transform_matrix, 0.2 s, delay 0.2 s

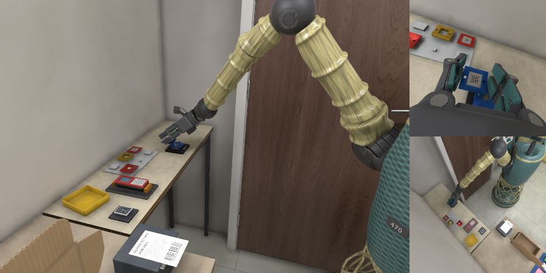R 707 -697 85, 66 -41 -63, -52 -86 1, 55. Base. Camera 825 397 548, -23 -89 -39, -97 25 1
matrix: 0.542 -0.516 0.664 0.707 -0.315 -0.857 -0.409 -0.697 0.780 0.012 -0.626 0.085; gripper: 0.055
base: 0.000 0.000 0.000

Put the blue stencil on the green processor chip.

matrix: 0.542 -0.517 0.662 0.669 -0.317 -0.856 -0.408 -0.714 0.778 0.011 -0.628 0.080; gripper: 0.050
